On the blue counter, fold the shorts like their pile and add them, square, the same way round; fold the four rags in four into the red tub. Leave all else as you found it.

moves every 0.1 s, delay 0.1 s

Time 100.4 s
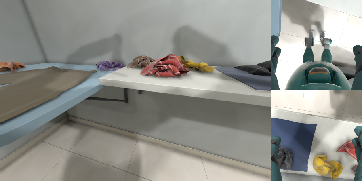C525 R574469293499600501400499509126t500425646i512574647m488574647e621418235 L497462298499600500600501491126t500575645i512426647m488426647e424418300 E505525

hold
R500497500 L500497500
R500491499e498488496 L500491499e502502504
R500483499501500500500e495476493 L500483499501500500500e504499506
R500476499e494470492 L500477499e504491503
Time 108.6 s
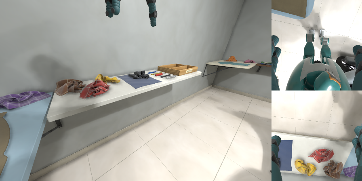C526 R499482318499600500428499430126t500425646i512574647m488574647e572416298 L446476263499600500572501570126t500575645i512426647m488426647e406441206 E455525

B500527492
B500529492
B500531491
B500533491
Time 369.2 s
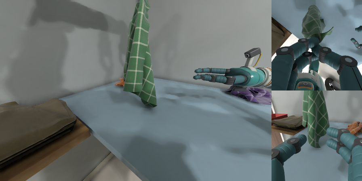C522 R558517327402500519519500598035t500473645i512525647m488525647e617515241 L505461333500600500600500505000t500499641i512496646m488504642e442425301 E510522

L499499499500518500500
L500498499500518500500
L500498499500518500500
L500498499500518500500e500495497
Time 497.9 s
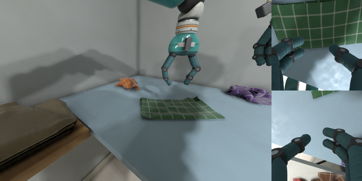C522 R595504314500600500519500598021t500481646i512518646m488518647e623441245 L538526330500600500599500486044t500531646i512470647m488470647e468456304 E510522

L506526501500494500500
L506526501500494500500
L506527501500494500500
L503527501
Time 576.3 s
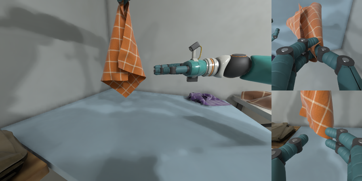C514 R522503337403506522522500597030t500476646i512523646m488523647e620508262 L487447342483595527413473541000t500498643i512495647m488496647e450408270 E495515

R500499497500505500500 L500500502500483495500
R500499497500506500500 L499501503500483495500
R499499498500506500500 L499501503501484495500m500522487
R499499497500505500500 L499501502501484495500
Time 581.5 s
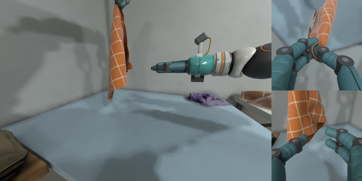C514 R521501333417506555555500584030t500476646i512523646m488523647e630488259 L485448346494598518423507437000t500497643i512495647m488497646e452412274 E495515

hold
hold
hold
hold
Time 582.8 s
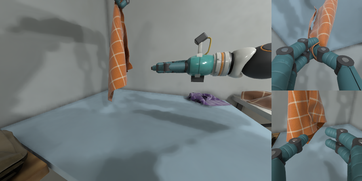C514 R520501333417506555555500584030t500476646i512523646m488523647e630488259 L485448346494598518423507437000t500497643i512495647m488497646e452412274 E495515

R489497504498500497500
R487497505497500496500
R486496505497500496500
R486496505498500496500
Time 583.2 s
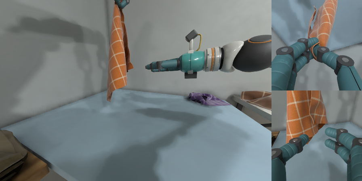C514 R515499335417511555555500584028t500477646i512523646m488522647e627478266 L485448346494598518423507437000t500497643i512495647m488497646e452412274 E495515

R486496505497500495500
R486496506497500495500e485471518
R486496506498500495500e484471517
R486497506498500496500e483472516
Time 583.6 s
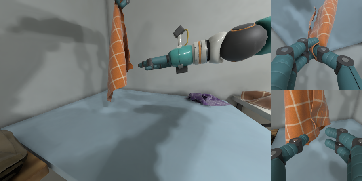C514 R509498338418519554555500584028t500477646i512523646m488522647e622466274 L485448346494598518423507437000t500497643i512495647m488497646e452412274 E495515

R486498506498500497500
R486499507498500497500
R487502507e484488513
R487503508e483491513
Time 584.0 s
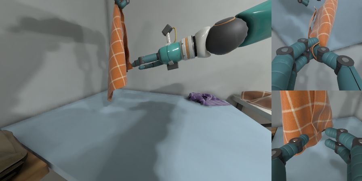C514 R502497341419524553555500584028t500477646i512523646m488522647e615457281 L485448346494598518423507437000t500497643i512495647m488497646e452412274 E495515

R487504508e485495512
R487503508e486496511
R490504506e488498509
R493501505e491497506
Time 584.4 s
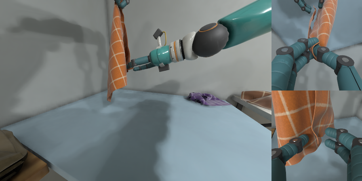C514 R497499344419524553555500584028t500477646i512523646m488522647e608454286 L485448346494598518423506437000t500497643i512495647m488497646e452412274 E495515

R496502502e493497504
R499500501e498499501
hold
hold
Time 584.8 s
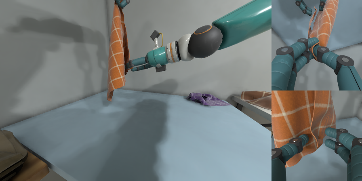C514 R495499345419524553555500584028t500477646i512523646m488522647e605453288 L485448346494598518423507437000t500497643i512495647m488497646e452412274 E495515

hold
hold
hold
hold
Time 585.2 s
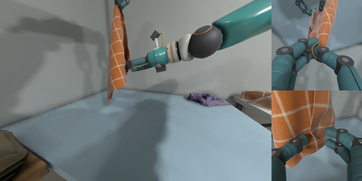C514 R496499345419524553555500584028t500477646i512523646m488522647e605454288 L485448346494598518423507437000t500497643i512495647m488497646e452412274 E495515

hold
hold
hold
R499499501
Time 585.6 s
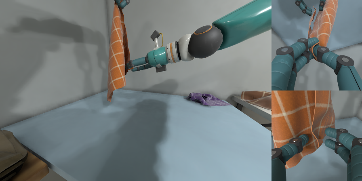C514 R496499345419524553555500584028t500477646i512523646m488522647e605454288 L485448346494598518423507437000t500497643i512495647m488497646e452412274 E495515

R499498501
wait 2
R500500500
hold
Rt500504500i500496500m500496500
Rt500505500i500495500m500495500
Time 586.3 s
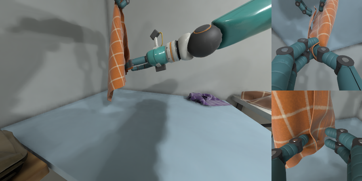C514 R495499345419524553555500584028t500477646i512523646m488522647e605453288 L485448346494598518423507437000t500497643i512495647m488497646e452412274 E495515

Rt500505500m500495500
Rt500505500i500495500m500495500
Rt500505500i500495500m500495500
Rt500505500i500495500m500495500
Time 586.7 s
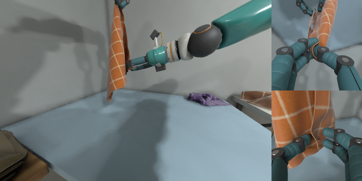C514 R495499345419524553555500584016t500483646i512517647m488516647e605453288 L485448346494598518423507437000t500497643i512495647m488497646e452412274 E495515

Rt500505500i500495500m500495500
Rt500505500i500495500m500495500
Rt500505500i500495500m500495500
Rt500505500i500495500m500495500
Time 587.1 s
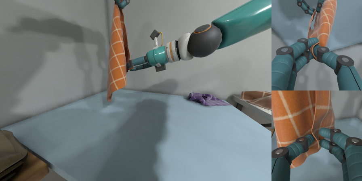C514 R495499345419524553555500584006t500489646i512512647m488511647e605453288 L485448346494598518423507437000t500497643i512495647m488497646e452412274 E495515

Rt500505500i500495500m500495500
Rt500505500i500495500m500495500
Rt500505500i500495500m500494500
Rt500506499i500494499m500493499
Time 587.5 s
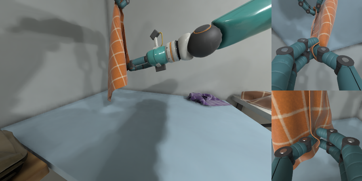C514 R495499345419524553555500584000t500493646i512507647m488507647e605453288 L485448346494598518423507437000t500497643i512495647m488497646e452412274 E495515

Rt500503499i500497499m500497499
Rt500515493i500488495m500488494
Rt500525485i500480490m500480489
Rt500532479i500475486m500474485
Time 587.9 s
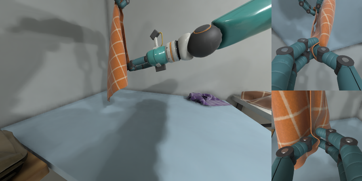C514 R495499345419524553555500584000t500494647i512506648m488506648e605453288 L485448346494598518423507437000t500497643i512495647m488497646e452412274 E495515

hold
hold
hold
hold
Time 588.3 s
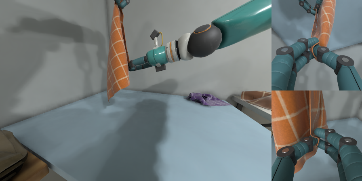C514 R495499345419524553555500584000t500496646i512504647m488504647e605453288 L485448346494598518423507437000t500497643i512495647m488497646e452412274 E495515

hold
hold
hold
hold
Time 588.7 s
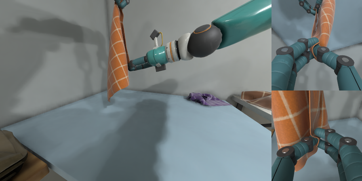C514 R495499345419524553555500584000t500496646i512504647m488504647e605453288 L485448346494598518423507437000t500497643i512495647m488497646e452412274 E495515

hold
hold
hold
hold
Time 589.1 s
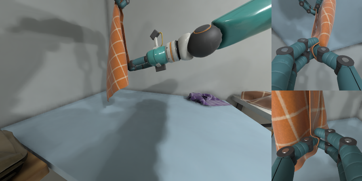C514 R495499345419524553555500584000t500496646i512504647m488504647e605453288 L485448346494598518423507437000t500497643i512495647m488497646e452412274 E495515

hold
hold
hold
hold
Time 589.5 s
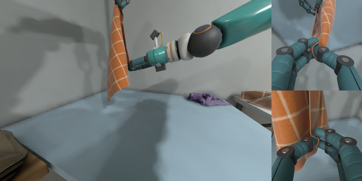C514 R495499345419524553555500584000t500496646i512504647m488504647e605453288 L485448346494598518423507437000t500497643i512495647m488497646e452412274 E495515

R502499500499499498500 L500501500499503501500
R506497501498497496500 L499501500499507502500
R510496501497495494500e503482493 L498502500500512502500
R512495501496494492500 L498503500500516503500e495496496
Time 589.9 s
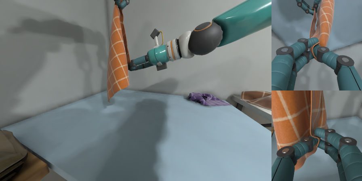C514 R496498345419528551553500585000t500496646i512504647m488504647e606451287 L485448346493598517419505441000t500497643i512495647m488497646e452413274 E495515

R513494502496493490500 L498503499500517503500
R513493502496493491500 L499502499500517503500
R513496502495493491500e505496495 L498505500500518503500
R513495502495493490500e504498496 L497504501500518503500
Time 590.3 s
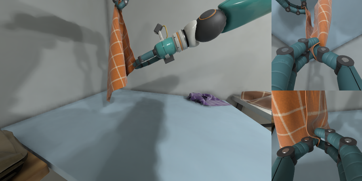C514 R502496346418541541544499590000t500497646i512504647m488504647e607445284 L484449345494598519407501463000t500497643i512496647m488497646e450411273 E495515

R513495502495493490500e503498497 L497503500500517503500
R513495502496493491500e501497498 L498503499500517503500
R512494502499494491500t500528481e497492499 L498503499500518503500
R512495502501494490500 L498506500499518503500
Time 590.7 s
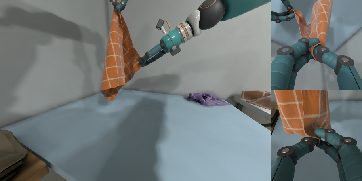C514 R508494346421555529534499594000t500497645i512504647m488504647e609443282 L483451345494598520401497489000t500497643i512497646m488496647e446410273 E495515

R512493502502494489500 L497505500500517503500
R512493502502494489500 L498506500501517504500
R511493502503493490500 L498507499501518504500
R511494502503493490500 L498507500500517503500
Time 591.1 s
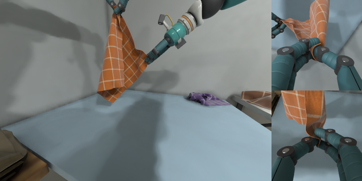C514 R513491347429566523525493597000t500497645i512504647m488504647e607439281 L482453345495598521402491516000t500497643i512497646m488496647e443411273 E495515

R512494502502494489500 L498507500500517503500
R512493502502494489500 L498507500500518503500
R512493502503494490500 L498507499500518503500
R511493502503494490500 L498507499500517503500
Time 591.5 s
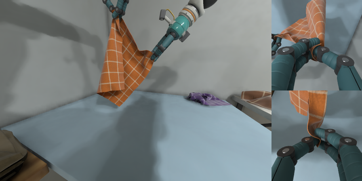C514 R519489347438576519513486598000t500498645i512504647m488504647e605436281 L481456345496597522410487542000t500497643i512497646m488496647e438411274 E495515

R511494502502494489500 L497507500501517503500
R511493502502495489500 L498507500501517503500
R511491502502498489500e492486498 L498508500500517504500
R511489502502500488500 L498510500500517504500
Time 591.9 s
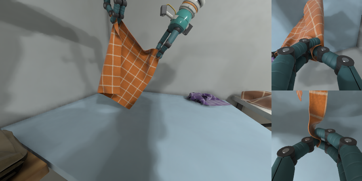C514 R524486348449584517502481598000t500498645i512504647m488504647e603433282 L480460345497597524425482564000t500497643i512498646m488495647e434412274 E495515

R511490501502501488500 L499511499500518504500
R511491501502501488500 L498512500500517504500i500521488
R511490502502501488500 L498511500500517504500
R510489501502501487500 L498511500500517504500
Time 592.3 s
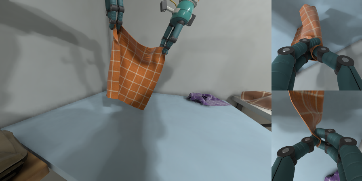C514 R530482349465591520499478598000t500498645i512504647m488504647e599427281 L480465345498597524446478581000t500497643i512498646m488495647e431414275 E495515

R510490501502500487500 L498511500500517504500
R510490501502501488500 L498511499500517505500
R510490501502501488500 L498512500500517505500
R510489501502500488500 L499511500500517504500
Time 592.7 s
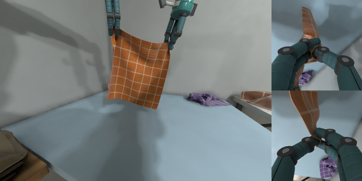C514 R535478349483596523496476597000t500498645i512505647m488504647e595423280 L479470345497597525470475592000t500497643i512498646m488495647e429416277 E495515

R508492501502500490500e490490498 L499508500500514503500
R506494501502501493500e492491497 L499506499500510502500
Le500499499
R501499500500500499500 L500501500500501501500
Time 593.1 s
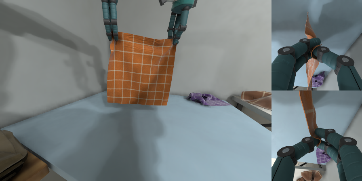C514 R539474350497596526493474596000t500498645i512505647m488503647e591418279 L478474345498597525491475596000t500497643i512498646m488495647e426418277 E495515

hold
hold
hold
hold
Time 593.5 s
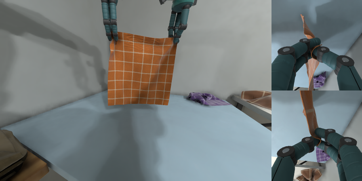C514 R539473350498597526493474596000t500498645i512505647m488503647e590418279 L478473345497597525492474596000t500497643i512499646m488495647e427417277 E495515

hold
hold
hold
hold
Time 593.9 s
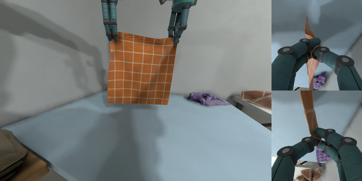C514 R539473350498597526493474596000t500498645i512505647m488503647e590418280 L478474345497597525492474596000t500497643i512499646m488495647e427417277 E495515

hold
hold
hold
hold
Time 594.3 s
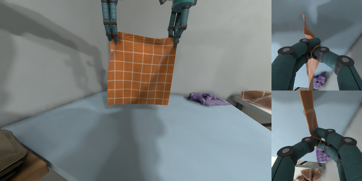C514 R539473350498597526493474596000t500498645i512505647m488503647e590418280 L478474345497597525492475596000t500497643i512499646m488495647e427417277 E495515

hold
hold
hold
hold
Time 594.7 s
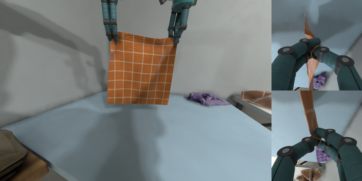C514 R539473350498597526493474596000t500498645i512505647m488503647e590418280 L478474345497597525492475596000t500497643i512499646m488495647e427417277 E495515

R500505503 L499504503
R500509507 L499510506
R501514511 L498516509
R501517513 L498519511501501499500
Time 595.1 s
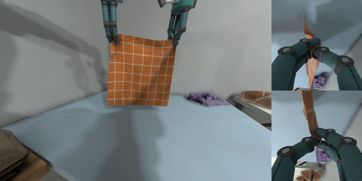C514 R539475351498597526493474596000t500498645i512505647m488503647e590419281 L478476346497597525492475596000t500497643i512499646m488495647e427418278 E495515

R500520510501499500500 L498521510502501499500
R499522505503499500500 L498522507503500500500
R501519498e505502499 L500520502
R502516491e505500498 L501518495501500500500
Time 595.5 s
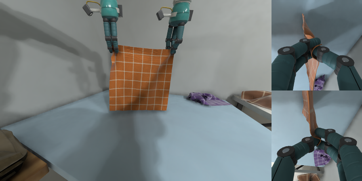C514 R539484355498596528492472596000t500498645i512505647m488503647e590423283 L477485350498596528492472596000t500497643i512498646m488495647e426422281 E495515

R502512485498500500500e506500497 L501515488499500500500
R502511481495500500500e507500496 L501512482497500500500
R502509480495500500500 L502509479495501500500
R502509479495500499500 L502509479494501499500
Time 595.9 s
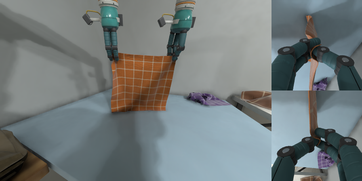C514 R540490350498597525492475596000t500498645i512505647m488503647e592423282 L478492346498596527492473596000t500497643i512498646m488495647e425423280 E495515

R502511479494500499500 L501511479494500499500
R501512481494500499500 L501511480495500500500
R502513481495500500500 L502512481494500500500
R502513481495500500500 L502513481494500499500
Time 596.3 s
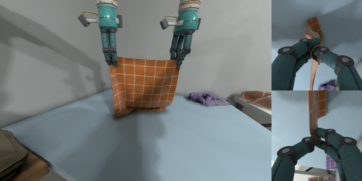C514 R540495340499598517492483598000t500498645i512505647m488503647e595424281 L478497336499598519492481598000t500497643i512499646m488495647e422423280 E495515

R502512481494500499500 L502513481494501499500
R502512481494500499500 L501513481494501500500
R502513481495500499500e503500498 L501514481494500500500
R502513481495500500500e502501499 L502514481495500499500
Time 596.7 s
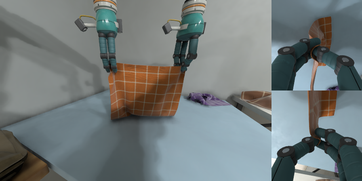C514 R541501332499600509492491599000t500498644i512505647m488503647e598425280 L479502327499599510492490599000t500497643i512499646m488495647e420424280 E495515

R502512482494500500500e503503500 L502513481495500499500
R502513481494500499500m500477487e503503500 L502513481495500500500
R501514482e503502499 L502514482496500500500e500500500
R501515482498500500500e505502498 L501516482497500500500
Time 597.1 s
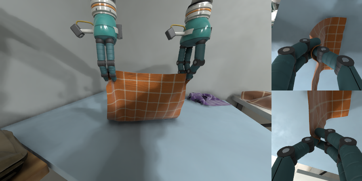C514 R542507323500600501492499600000t500498645i512505647m488503646e599426280 L480508319500600503492497600000t500497643i512499646m488495647e419426281 E495515

R502515482 L502515482
R502516483 L502516482
R502516484 L501516483
R501515483 L501516483
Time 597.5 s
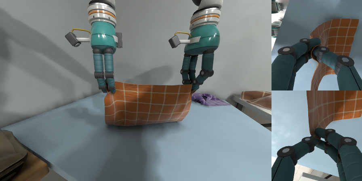C514 R542514315500600500492500600000t500498645i512505647m488503646e601427279 L481515311500600500492500600000t500497643i512499646m488495647e419426281 E495515

R501515483 L502516483
R502516483 L502516482
R502516483 L502516483
R502515483 L502516484
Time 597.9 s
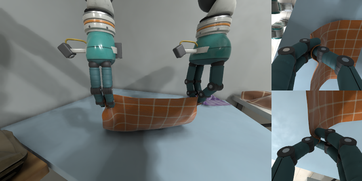C514 R543521308500600500492500600000t500498645i512505647m488503646e603429279 L481522303500600500492500600000t500497643i512499646m488495647e420427282 E495515

R501512486e500500500 L501513486
R501509491 L500509490
R500504496 L500504495
hold
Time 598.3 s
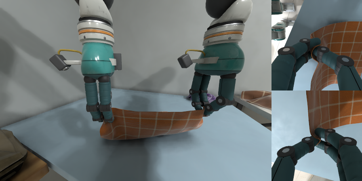C514 R543526302500600500492500600000t500498645i512505647m488503646e603429279 L481528297500600500492500600000t500497643i512499646m488495647e421428283 E495515

hold
hold
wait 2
R500499504500499500500 L499499504
R499499509500498500500 L499498509499499500500
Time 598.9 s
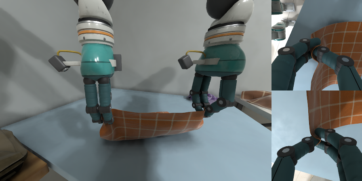C514 R543526302500600500491500600000t500498645i512505647m488503646e603429279 L482528297500600500492500600000t500497643i512499646m488495647e421428283 E495515

R497498515500497500500 L498497513499497500500
R497498519500496500500 L497496517500497500500
R497499521500497500500 L497497519500498500500
R497500521500498500500 L497500518500499500500e501503502
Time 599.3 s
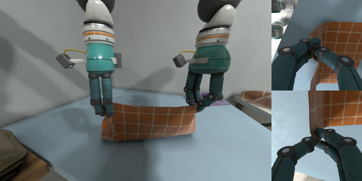C514 R542525309500600500487500599000t500498645i512505647m488503646e602430281 L481527303500600500488500599000t500497643i512499646m488495647e420429283 E495515

R497502520 L497502518
R497503520 L498503519
R498503521 L498504519
R498504521e489502508 L498504518
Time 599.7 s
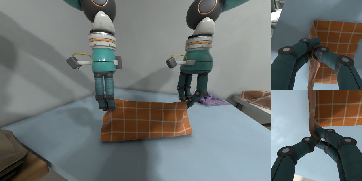C514 R541526318500600499485500599000t500498645i512504647m488503646e598432284 L480528311500600500488501599000t500497643i512499646m488495647e421431284 E495515

R497506519498500500500 L498507516497500500500
R497508519495500499500 L498509516494500499500
R498511519493500499500 L497512516492500499500
R498512518493500499500 L498512516492500499500
